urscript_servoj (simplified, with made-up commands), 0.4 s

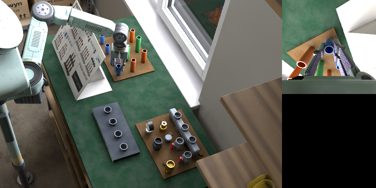R joints -70 108 101 103 74 75 88, 702 169 808, 0 0 -100, -89 45 0, 24. Torso joints 611. Base. Camera 121 -1113 2431, 30 53 -79, 91 -40 8
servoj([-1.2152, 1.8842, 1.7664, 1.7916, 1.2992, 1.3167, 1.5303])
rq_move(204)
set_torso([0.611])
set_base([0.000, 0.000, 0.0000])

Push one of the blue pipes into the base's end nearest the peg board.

servoj([-1.1927, 1.8913, 1.6557, 1.8277, 1.2677, 1.4162, 1.5169])
rq_move(253)
set_torso([0.610])
set_base([0.000, 0.000, 0.0001])
